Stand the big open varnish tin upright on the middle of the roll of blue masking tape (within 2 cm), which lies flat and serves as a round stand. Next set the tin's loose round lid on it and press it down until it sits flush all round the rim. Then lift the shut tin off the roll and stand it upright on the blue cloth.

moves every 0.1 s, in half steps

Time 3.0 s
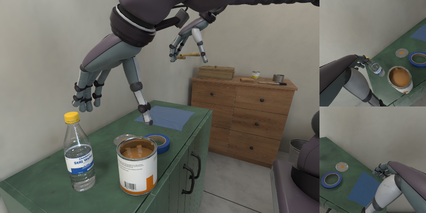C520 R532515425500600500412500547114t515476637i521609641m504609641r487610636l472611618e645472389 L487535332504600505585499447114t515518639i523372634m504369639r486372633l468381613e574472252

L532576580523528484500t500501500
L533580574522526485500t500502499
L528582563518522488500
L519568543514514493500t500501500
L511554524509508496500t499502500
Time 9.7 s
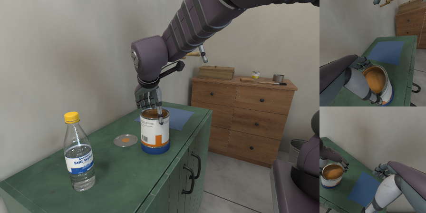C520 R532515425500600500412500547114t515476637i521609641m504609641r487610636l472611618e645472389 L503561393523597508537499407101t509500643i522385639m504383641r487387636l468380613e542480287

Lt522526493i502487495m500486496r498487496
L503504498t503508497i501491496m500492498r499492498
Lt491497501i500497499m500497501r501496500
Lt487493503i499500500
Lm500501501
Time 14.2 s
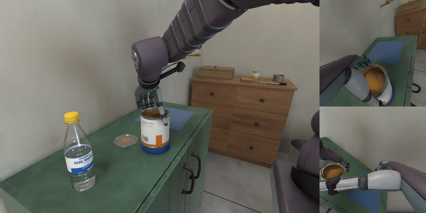C520 R532515425500600500412500547091t615475586i522580619m505584627r487578621l469568603e645472389 L503561393522597509537500407114t514521639i522372634m504369639r486371632l468380613e542480286

R502498496t488493510 Lt501497501
Rt484493514
R502496496t486494511 Lt500500501
Rt484495512
Rt484496510 Lt500499500
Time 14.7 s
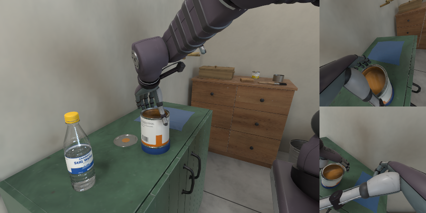C520 R532515425500600500412500547101t594465604i522580619m505584627r487578621l469568603e645472389 L503561393522597509537500407114t515519639i522372634m504369639r486371632l468380613e542480286

Rt487497508 Lt500498500
Rt485497508
Rt479497510 Lt500501500
R501500497t480497509 L502488499
R498502497t481498507 L502472499
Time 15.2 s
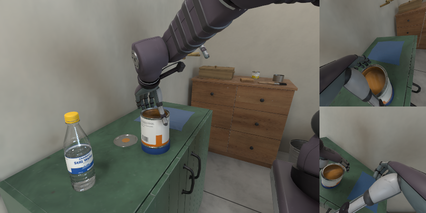C520 R532515425500600500412500547106t568460619i522580619m505584627r487578621l469568603e645472389 L503561393522597509537500407114t515518640i522372634m504369639r486371632l468380613e542480286

R489506495500502500500t481499506 L501444497t500498500
R478510493500508500500t483499504 L499414496t500498500
R457520486500518500500t482500504 L497392481498494501500
R429532481499528498500t482500503 L490386453498486504500t500502499
R404546473499536498500t479501503 L481402421495476506500t500503499
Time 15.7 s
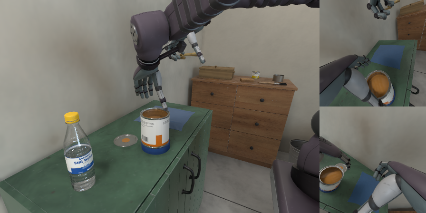C520 R526518423501600499416501554107t536459628i522580619m505584627r487578621l469568603e639471390 L502545390521597509540500408114t515517639i522372634m504369639r486371632l468380613e546477283

R386554471499540498500t481501501 L472430391493468507500
R378558469497542499500t487500500 L466456371491462508500t500502499
R374560467497544499500 L465470362491460511500t500501500
R374560467498546501500t498500500 L464476358489458512500t500501500
R374562467500546500500 L464480358489458512500
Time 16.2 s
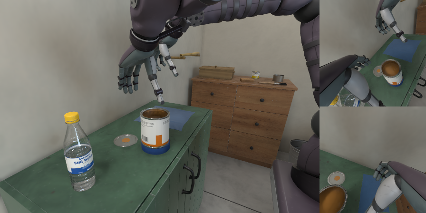C520 R502530418502600497435504576106t516460630i522580619m505584627r487578621l469568603e614475393 L495535366513599508562498421114t515520639i522372634m504369639r486371632l468380613e559472267

R375562469500546500500 L464480358488458511500t500499500
R375564469499544498500 L464480358488458511500
R379570468499542498500 L466480364488458511500
R389582471499540498500 L467482370491460511500t500501500
R407598476500534500500 L474484390492466510500
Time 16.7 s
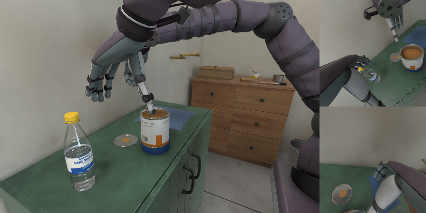C520 R477543412502600495461505592106t516461630i522580619m505584627r487578621l469568603e582487388 L487532338504600503582499443114t515519639i522372634m504369639r486371632l468380613e571472254

R427614482500528500500 L480488414493474507500
R451628488500518500500 L489492445493484504500t500499500
R472636495
R489636498499504503500
R498632501e479528512 Lt500501500
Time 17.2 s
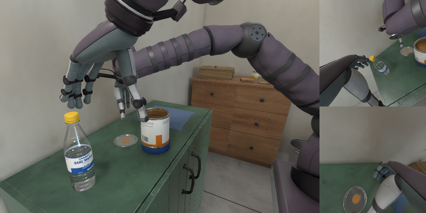C520 R467566409502600495473506596106t516461630i522580619m505584627r487578621l469568603e568499385 L484530327500600501588500453114t515519639i522372634m504369639r486371632l468380613e575472250

R502616499e482526512 L502498499
R503590501
R504560499 Lt500499500
hold
hold
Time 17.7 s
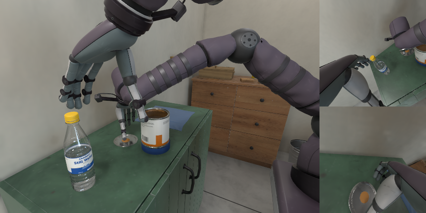C520 R466586409501600495473506596106t516461630i522580619m505584627r487578621l469568603e565503386 L484530326500600500588500453114t515519639i522372634m504369639r486371632l468380613e575472250

Lt500501500
hold
hold
Lt500499500
hold
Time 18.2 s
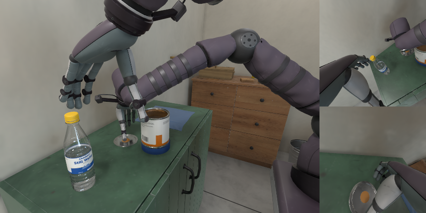C520 R467586409501600494473506596106t516461630i522580619m505584627r487578621l469568603e565503386 L484530326500600500588500453114t515520639i522372634m504369639r486371632l468380613e575472250

R501498502
Lt500501500
hold
hold
R503510501500502500500t500502501 Lt500499500
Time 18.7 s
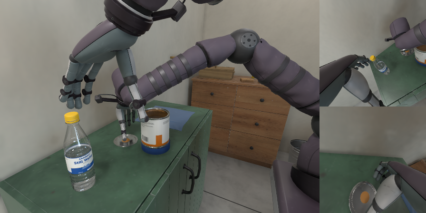C520 R466586409501600494473506596106t516461630i522580619m505584627r487578621l469568603e565503386 L484530326500600500588500453114t515520639i522372634m504369639r486371632l468380613e575472250

R501522502 Lt500498500
R501534502499502498500t501501501
R500536500t501501501 Lt500501500
R501532502
R503526501t499498499
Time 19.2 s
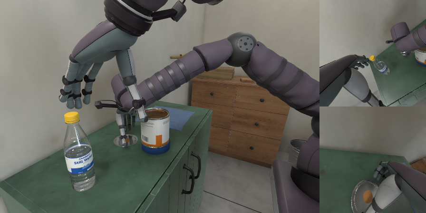C520 R466592409502600494474506596103t517464632i522580619m505584627r487578621l469568603e563505386 L484530326500600500588500453114t515519639i522372634m504369639r486371632l468380613e575472250

R503518501 Lt500499500
hold
hold
Lt500501500
hold
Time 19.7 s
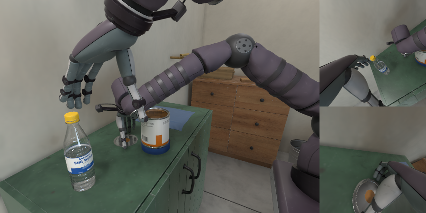C520 R466595409502600494474506596101t517465633i522580619m505584627r487578621l469568603e563506386 L484530326500600500588500453114t515519639i522372634m504369639r486371632l468380613e575472250

hold
R503500501 Lt500499500
R503502501
hold
Lt500501500
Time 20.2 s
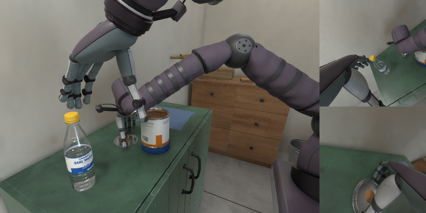C520 R466595409502600494474506596101t517465633i522580619m505584627r487578621l469568603e563506386 L484530326500600500588500453114t515519639i522372634m504369639r486371632l468380613e575472250

hold
hold
Lt500499500
R502500499
R503498498
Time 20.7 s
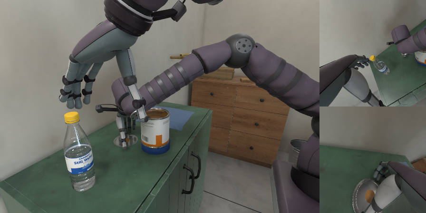C520 R466595409502600494474506596102t517465632i522580619m505584626r487578621l469568603e563506386 L484530326500600500588500453114t515520639i522372634m504369639r486371632l468380613e575472250

R505498497 Lt500501500
R507496496
hold
R503498498 Lt500498500
hold
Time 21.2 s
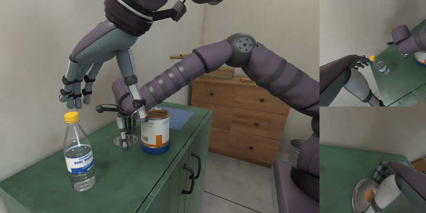C520 R467595409502600494474506596102t517465632i522580619m505584627r487578621l469568603e563506386 L484530326500600500588500453114t515520639i522372634m504369639r486371632l468380613e575472250

hold
Rt498505502 Lt500502500
hold
hold
Rt500504502 Lt500497500
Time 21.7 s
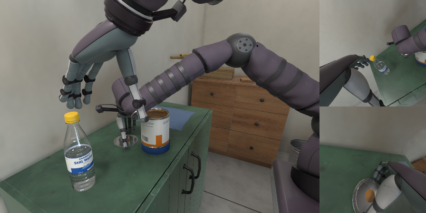C520 R467595408502600494474506596098t515468634i522580619m505584627r487578621l469568603e563506386 L484530326500600500588500453114t515520639i522372634m504369639r486371632l468380613e575472250

Rt502506503 Lt500496501
Rt502507503
Rt502507503 Lt500502500
Rt502507503 L503498501
Rt502507503 Lt500501499
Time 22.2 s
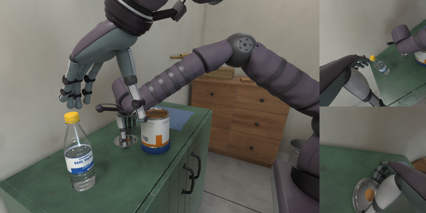C520 R467595408502600494474507596095t516473636i522580619m505585627r487578621l469568603e563506386 L484530326500600500588500453114t515518640i522372634m504369639r486371632l468380613e575472250

Rt501507503 Lt500498500
Rt501506502
Rt500504502 Lt500501500
Rt501503501
Rt501502501
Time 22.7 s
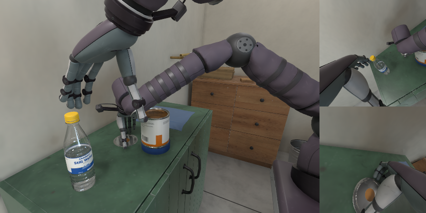C520 R467595408502600493474507596095t516472636i522580619m505585627r487578621l469568603e563506386 L484530326500600500588500453114t515519639i522372634m504369639r486371632l468380613e575472250

Rt501501501
R502500492501496502500 Lt500499500
R499500481501490502500t501501500
R498500465501482502500
R496500452500474500500t501502501 Lt500501500
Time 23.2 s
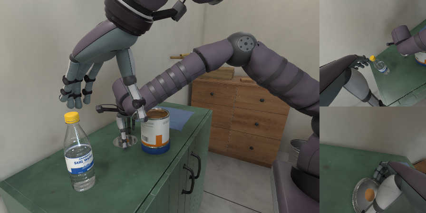C520 R466595406502600494470507595095t517472636i522580619m505585627r487578621l469568603e564505386 L484530326500600500588500453114t515518639i522372634m504369639r486371632l468380613e575472250

R493500440500468500500t502504502
R493500432500464500500t501507503
R493500430500462500500t499506503 Lt500499500
R494502427501462502500t497504501
R497502425501460502500t497502501e507490496
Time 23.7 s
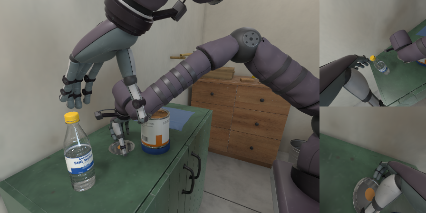C520 R465594395504600494450507587094t517474637i522580619m505586627r487578621l469568603e565502384 L484530326500600500588500453114t515519639i522372634m504369639r486371632l468380613e575472250

R503502423501460502500t500499499 Lt500501500
R517502421500460500500t504497499
R533502417500460500500t502498499
R555500417500464500500t502499500 Lt500499500
R571500420500466500500t499500500 Lt500498500
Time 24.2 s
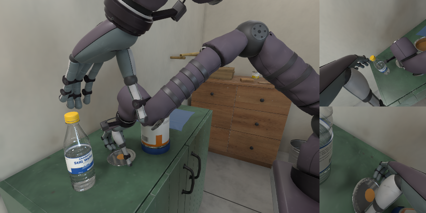C520 R468595378505600496427507568097t517470635i522580619m505584627r487578621l469568603e569497383 L484530326500600500588500453114t515519639i522372634m504369639r486371632l468380613e575472250

R584500424500470500500t498501501
R589500428500472500500t497502501 Lt500501500
R591500431500474500500t497503501 Lt500503499
R592500433500474500500 Lt500502499
R587500439500476500500 Lt500499500
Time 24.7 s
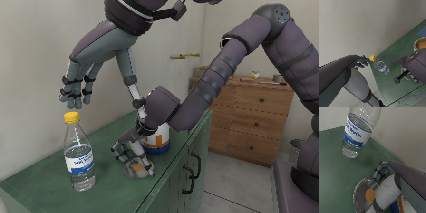C520 R485595363506600497415506553096t514472636i522580619m505585627r487578621l469568603e580487381 L484530326500600500588500453114t515520638i522372634m504369639r486371632l468380613e575472250

R578500444500480500500 Lt500501500
R562502456498484501500
R545500467498488501500 Lt500501500
R528502481501492504500 Lt500499500
R517502489506496508500
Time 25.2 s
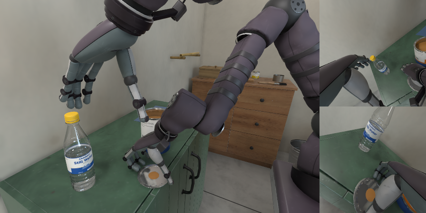C520 R497595355505600498410506543096t514472636i522580619m505586627r487578621l469568603e586482381 L484530326500600500588500453114t515520639i522372634m504369639r486371632l468380613e575472250

R509504496509500513500
R506506498508500516500 Lt500501500
R504506499507500517500
R503506501506500515500
R503504501505500511500 Lt500499500
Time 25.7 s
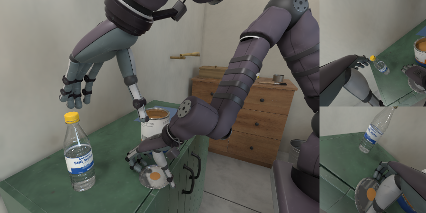C520 R497595354496600503409495542097t514471635i522580619m504587627r487578621l469568603e587482380 L484530326500600500588500453114t515520639i522372634m504369639r486371632l468380613e575472250

Lt500498500
hold
Lt500501500
hold
hold
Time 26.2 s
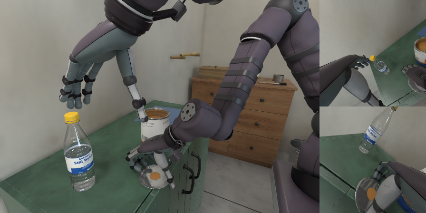C520 R498596354493600504410492542098t514471635i522580619m504587627r487578621l469568603e587482380 L484530326500600500588500453114t515519639i522372634m504369639r486371632l468380613e575472250

R498486501 Lt500499500
R498466501
R498434501500502500500
R500404500502500499500 Lt500501500
R500378500501500497500
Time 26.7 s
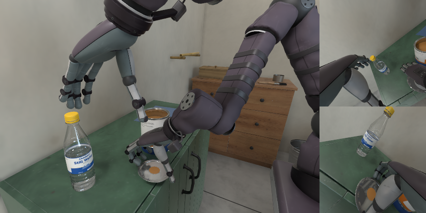C520 R497588354493600504410492542097t514471635i522580619m504587627r487578621l469568603e592479380 L484530326500600500588500453114t515519639i522372634m504369639r486371632l468380613e575472250

R501364502501500494500
R501354502 Lt500499500
R503352508501500494500
R502362532501500494500
R504378563 Lt500501500
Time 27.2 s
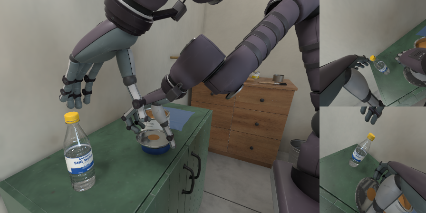C520 R497560356496600505410495542097t514471635i522580619m504587627r487578621l469568603e604474381 L484530326500600500588500453114t515519639i522372634m504369639r486371632l468380613e575472250

R502412600499500496500
R502446624
R501474640 Lt500499500
R501492644 Lt500498500
R502506634
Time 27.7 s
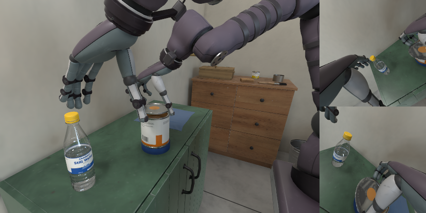C520 R497549379498600504409497542097t514471635i522580619m504587627r487578621l469568603e612473387 L484530326500600500588500453114t515519639i522372634m504369639r486371632l468380613e575472250

R503520614 Lt500501500
R502528578 Lt500502500
R501532545
R502524518 Lt500499500
Lt500497500
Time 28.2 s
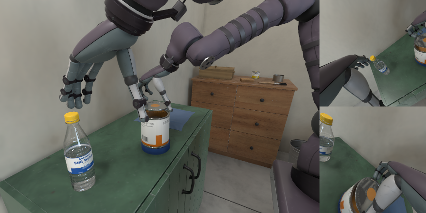C520 R497553395499600504409497542097t514471635i522580619m504587627r487578621l469568603e612474390 L484530326500600500588500453114t515520639i522372634m504369639r486371632l468380613e575472250

hold
R503502501 Lt500501500
R503500501 Lt500503499
Lt500503499
Lt500501500
R500506500 Lt500501500
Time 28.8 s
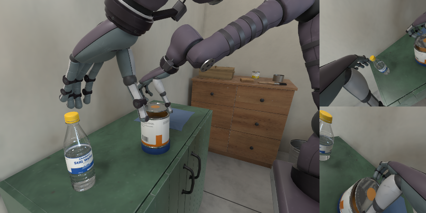C520 R497555395498600505409497542097t514471635i522580619m504587627r487578621l469568603e612474390 L484530326500600500588500453114t515520638i522372634m504369639r486371632l468380613e575472250

R500512500
R500518500 Lt500499500
R503520501
R503520501
R502518499 Lt500501500
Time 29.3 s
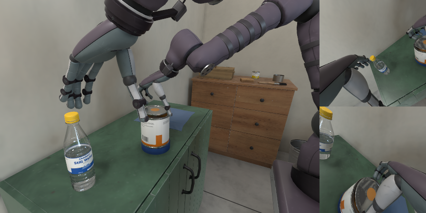C520 R497558395498600505410497542097t514471635i522580619m504587627r487578621l469568603e611474391 L484530326500600500588500453114t515520638i522372634m504369639r486371632l468380613e575472250

R502512499 Lt500501500
hold
Lt500499500
hold
hold
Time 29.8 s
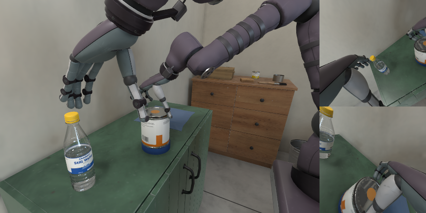C520 R497560395498600505410497542097t514471635i522580619m504587627r487578621l469568603e611474391 L484530326500600500588500453114t515520638i522372634m504369639r486371632l468380613e575472250

hold
Rt499496498m500499500 Lt500501500
Rm500499500
Rt499496498m500500501
Rt499496498m500501500 Lt500499500
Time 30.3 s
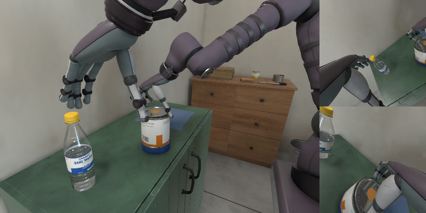C520 R497560395498600505410497542100t514468634i522580619m504586627r487578621l469568603e611474391 L484530326500600500588500453114t515520638i522372634m504369639r486371632l468380613e575472250

Rt500496498
Rt500497498
Rt500498499 Lt500501500
Rt500498499m500499500
Rt500497498
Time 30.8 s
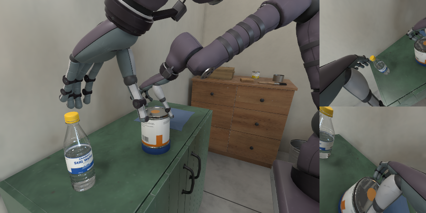C520 R497560395498600505410497542102t514466633i522580619m504587627r487578621l469568603e611474391 L484530326500600500588500453114t515520639i522372634m504369639r486371632l468380613e575472250

Rt500498499 Lt500499500
hold
Rt499498498
Rt500498499 Lt500501500
Rt500498499
R501496502t500498499
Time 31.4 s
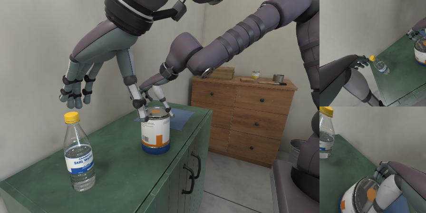C520 R497560395498600505410497542105t513463631i522580619m504587627r487578621l469568603e611474391 L484530326500600500588500453114t515520639i522372634m504369639r486371632l468380613e575472250

R497488502 Lt500499500
R497478502
R514470493498498497500t499497498
R536466483493496493500t498496497 Lt500501500
R559478470490496490500
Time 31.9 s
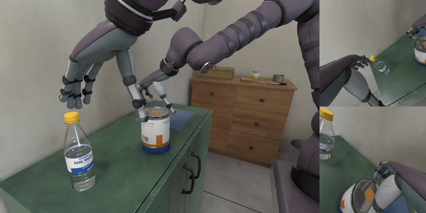C520 R498556395500600503409498542107t512461629i522580619m504586627r487578621l469568603e613474391 L484530326500600500588500453114t515520639i522372634m504369639r486371632l468380613e575472250

R569492463489494488500
R562504467489496488500 Lt500499500
R548504475493496490500t500499499 Lt500498500
R530504484496498493500
Lt500501500
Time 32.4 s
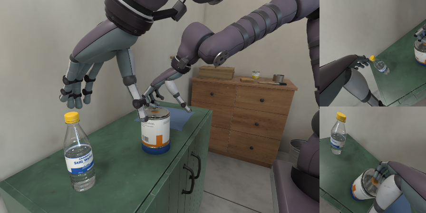C520 R509555389506600498408507539110t511458627i522580619m504586627r487578621l469568603e620472390 L484530326500600500588500453114t515519639i522372634m504369639r486371632l468380613e575472250

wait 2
Lt500499500
hold
R503500501
R503508501 Lt500501500
R503518501
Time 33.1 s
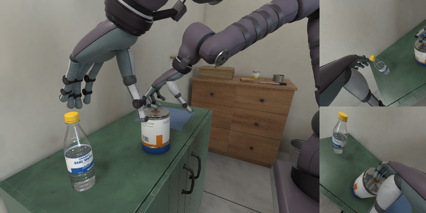C520 R510556388507600497408508539110t512458627i522580619m504586627r487578621l469568603e620472390 L484530326500600500588500453114t515519639i522372634m504369639r486371632l468380613e575472250

R503524501
R503526498 Lt500499500
R503528498
R506532498
R508538497 Lt500501500
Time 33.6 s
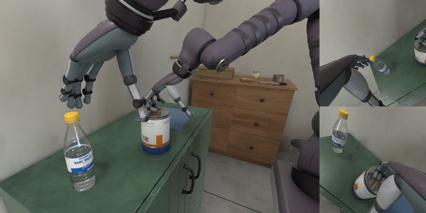C520 R509559388505600498408506539109t512458627i522580619m504585623r487578621l469568603e619472390 L484530326500600500588500453114t515519639i522372634m504369639r486371632l468380613e575472250

R508540497
R509538496
Lt500499500
Lt500498500
hold
